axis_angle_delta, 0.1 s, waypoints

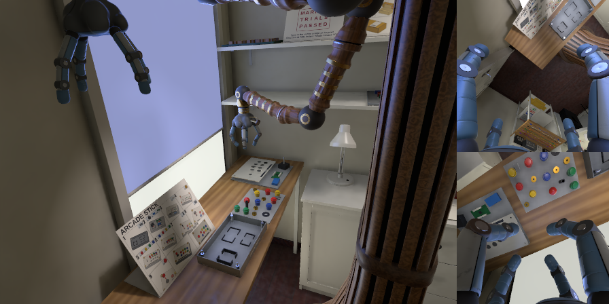R 629 -360 1171, 0 0 -100, 92 39 0, 76, tips 0 -48 179, 47 0 179, 0 47 179, -47 0 179. L 527 485 1642, 0 0 -100, 0 -100 0, 195, tips 0 110 179, 110 0 179, 0 -110 179, -110 0 179. Base. Camera -26 884 1722, 49 -78 -39, -86 -50 -7

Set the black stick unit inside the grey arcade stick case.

right position: 0.0 0.0 0.0; rotation: 0.85 0.52 0.05 0.1; gripper: 7.6; thumb: 0.0 0.0 0.0; index: 0.0 0.0 0.0; middle: 0.0 0.0 0.0; ring: 0.0 0.0 0.0
left position: 0.0 0.0 0.0; rotation: -0.46 -0.89 0.01 0.1
base: 2.1 -1.6 1.2
